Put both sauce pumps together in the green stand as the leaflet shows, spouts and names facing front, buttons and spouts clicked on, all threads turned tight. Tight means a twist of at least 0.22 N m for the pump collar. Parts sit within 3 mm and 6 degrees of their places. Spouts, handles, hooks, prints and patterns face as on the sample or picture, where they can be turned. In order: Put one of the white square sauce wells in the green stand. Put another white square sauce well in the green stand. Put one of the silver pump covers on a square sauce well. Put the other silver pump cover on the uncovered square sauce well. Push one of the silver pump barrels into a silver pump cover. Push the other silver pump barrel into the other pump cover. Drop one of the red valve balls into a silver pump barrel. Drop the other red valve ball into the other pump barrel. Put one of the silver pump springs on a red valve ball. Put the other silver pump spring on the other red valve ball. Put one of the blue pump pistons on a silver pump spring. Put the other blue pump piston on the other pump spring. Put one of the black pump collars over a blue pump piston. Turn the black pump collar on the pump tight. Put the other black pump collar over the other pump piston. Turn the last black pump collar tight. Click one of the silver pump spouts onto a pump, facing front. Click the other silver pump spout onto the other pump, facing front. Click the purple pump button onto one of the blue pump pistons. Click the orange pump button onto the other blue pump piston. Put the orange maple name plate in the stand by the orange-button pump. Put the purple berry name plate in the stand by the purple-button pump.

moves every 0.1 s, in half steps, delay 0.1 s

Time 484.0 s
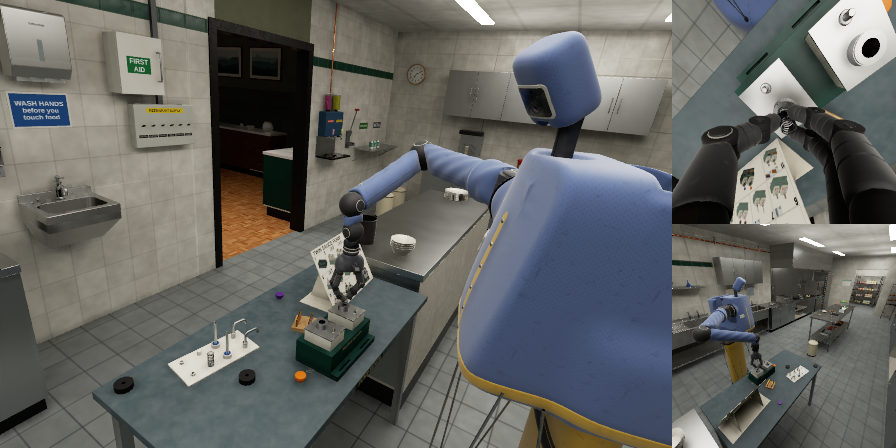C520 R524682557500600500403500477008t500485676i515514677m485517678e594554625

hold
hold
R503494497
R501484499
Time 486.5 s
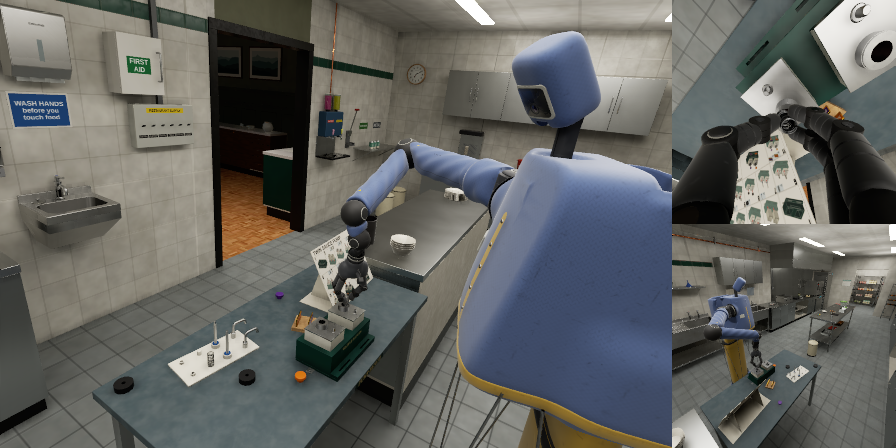C520 R525681554495598520403500476008t500485676i515514678m485516677e579553620

R498504511477500496500
R498506511476500494500
R498506511476500494500
hold
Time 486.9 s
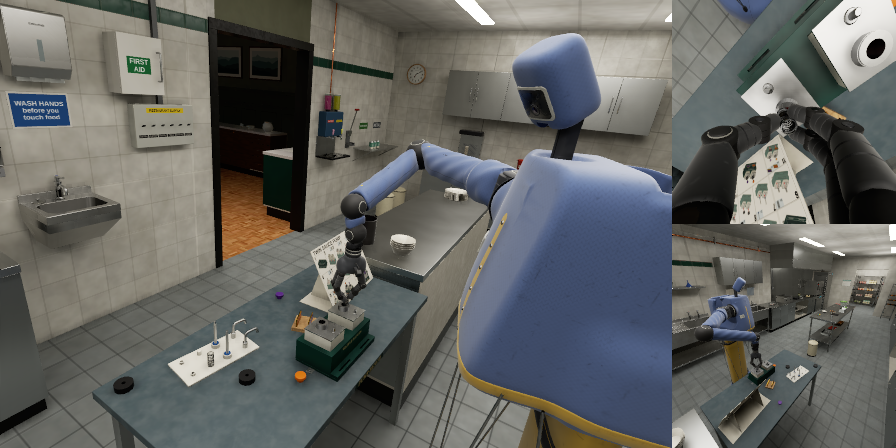C520 R525682556499600505403500476008t500485676i515514678m485516677e592553625

hold
R501504496
R501504496499500501500
hold
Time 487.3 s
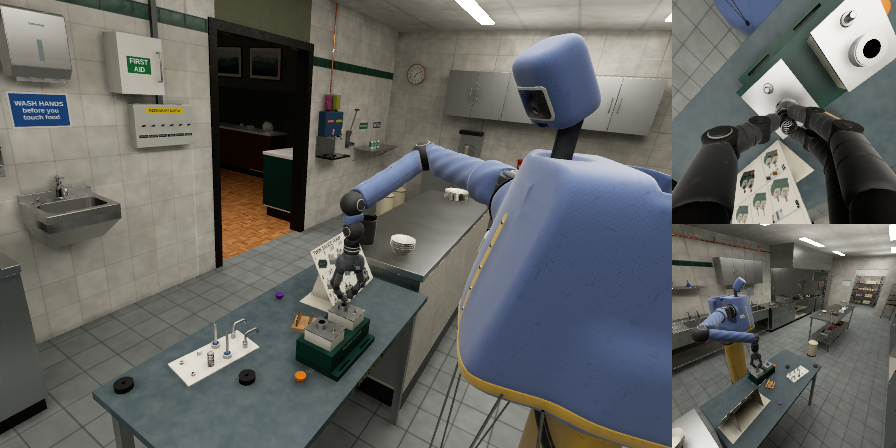C520 R524682557500600499403500476008t500485676i515514678m485516677e596554626

hold
R503494497
R500486497
R500482497t500512495i500493497e509488502
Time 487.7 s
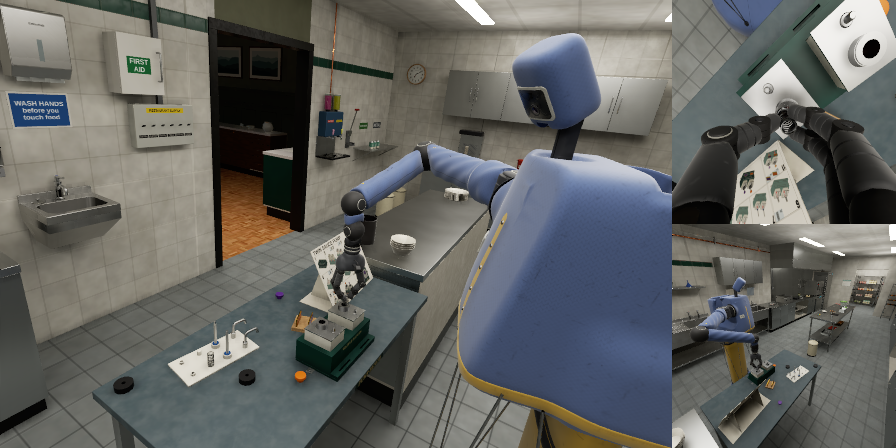C520 R525682558499600498403499476008t500485676i515514678m485516677e598554626

R501482496
R503486497
R503494497
hold
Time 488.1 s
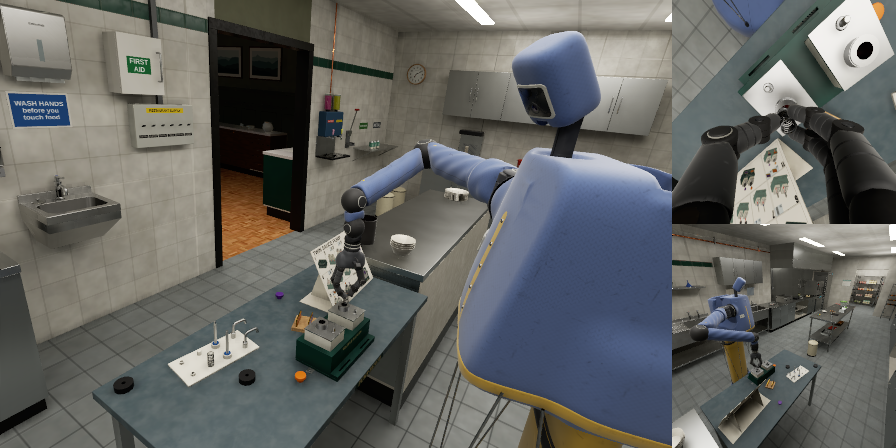C520 R524679557499600498403499476008t500485676i515514678m485516677e598552626

hold
R501502496506498514500
R502506491513498525500
R505506488519500520500
